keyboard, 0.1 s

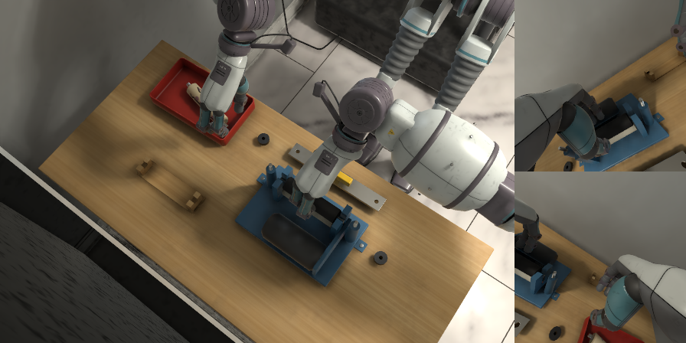R -125 970 535, 0 100 0, -61 -1 -79, 41, tips 21 27 153, 30 89 155, 6 89 154. L 53 1017 375, 0 100 0, 61 0 80, 43, tips 21 -26 153, 30 -90 155, 6 -90 155. Base. Camera 1142, -6 92 38, 100 7 0

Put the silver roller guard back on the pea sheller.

R> x1 L> d13 r2 w16 x1
